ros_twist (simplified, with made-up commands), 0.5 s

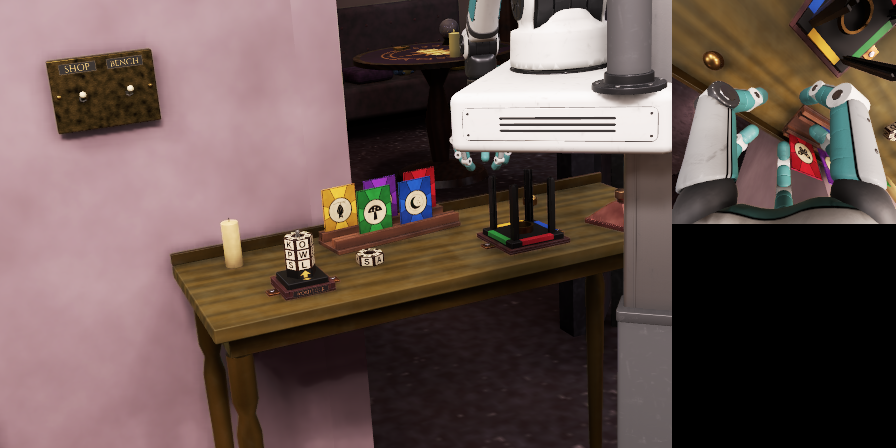R 334 -547 137, 0 1 -100, 86 50 1, 70, tips 0 -43 147, 41 -13 146, 25 35 147, -26 34 146, -41 -13 147. Base. Camera -208 1381 632, 41 -86 -29, -91 -40 -9

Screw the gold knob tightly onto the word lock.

twist: {linear: {x: -0.110, y: -0.209, z: -0.106}, angular: {x: 0.00, y: 0.00, z: -0.08}}
gripper: {position: 0.070}
thumb: {thumb_x: 0.000, thumb_y: 0.000, thumb_z: 0.000}
index: {index_x: 0.000, index_y: 0.000, index_z: 0.000}
middle: {middle_x: 0.000, middle_y: 0.000, middle_z: 0.000}
ring: {ring_x: 0.000, ring_y: 0.000, ring_z: 0.000}
little: {little_x: 0.000, little_y: 0.000, little_z: 0.000}
cmd_vel: {linear: {x: 0.000, y: 0.000}, angular: {z: 0.000}}
